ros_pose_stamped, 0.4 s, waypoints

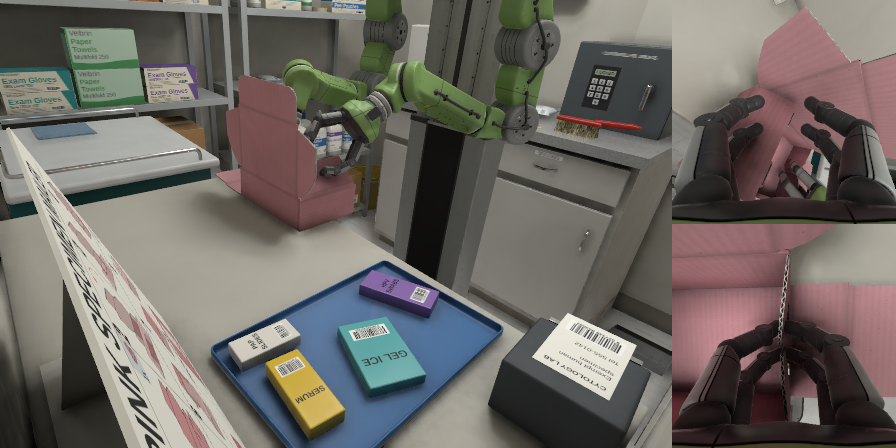R 478 -109 904, 42 7 -91, 5 -100 -5, 0, tips 19 -7 146, 18 6 144, -18 7 145, -18 -5 145. L 486 90 1022, 83 -14 -54, 39 -55 74, 43, tips 18 30 146, 18 -30 147, -18 -33 146, -18 29 146. Base. Camera 968 709 1279, -59 -67 -46, -77 64 5
right_pose: {position: {x: 0.4782, y: -0.1093, z: 0.9045}, orientation: {x: -0.976, y: -0.020, z: -0.215, w: 0.030}}
right_gripper: {position: 0.0000}
right_thumb: {thumb_x: 0.0188, thumb_y: -0.0066, thumb_z: 0.1457}
right_index: {index_x: 0.0184, index_y: 0.0056, index_z: 0.1443}
right_middle: {middle_x: -0.0184, middle_y: 0.0068, middle_z: 0.1450}
right_ring: {ring_x: -0.0184, ring_y: -0.0054, ring_z: 0.1453}
left_pose: {position: {x: 0.4860, y: 0.0904, z: 1.0221}, orientation: {x: 0.790, y: 0.384, z: 0.391, w: 0.276}}
left_gripper: {position: 0.0431}
left_thumb: {thumb_x: 0.0183, thumb_y: 0.0296, thumb_z: 0.1463}
left_index: {index_x: 0.0184, index_y: -0.0295, index_z: 0.1466}
left_middle: {middle_x: -0.0184, middle_y: -0.0334, middle_z: 0.1460}
left_ring: {ring_x: -0.0184, ring_y: 0.0293, ring_z: 0.1463}
base: {forward: 0.0000, left: 0.0000, turn_left: 0.000}

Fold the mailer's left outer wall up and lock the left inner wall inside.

right_pose: {position: {x: 0.4762, y: -0.1100, z: 0.8882}, orientation: {x: -0.978, y: -0.013, z: -0.206, w: 0.029}}
right_gripper: {position: 0.0007}
right_thumb: {thumb_x: 0.0183, thumb_y: 0.0165, thumb_z: 0.1318}
right_index: {index_x: 0.0184, index_y: -0.0264, index_z: 0.1243}
right_middle: {middle_x: -0.0184, middle_y: -0.0260, middle_z: 0.1244}
right_ring: {ring_x: -0.0184, ring_y: 0.0275, ring_z: 0.1236}
left_pose: {position: {x: 0.4853, y: 0.1025, z: 1.0078}, orientation: {x: 0.790, y: 0.385, z: 0.390, w: 0.275}}
left_gripper: {position: 0.0386}
left_thumb: {thumb_x: 0.0183, thumb_y: 0.0266, thumb_z: 0.1463}
left_index: {index_x: 0.0184, index_y: -0.0275, index_z: 0.1466}
left_middle: {middle_x: -0.0184, middle_y: -0.0296, middle_z: 0.1461}
left_ring: {ring_x: -0.0184, ring_y: 0.0273, ring_z: 0.1463}
base: {forward: 0.0002, left: 0.0001, turn_left: 0.000}
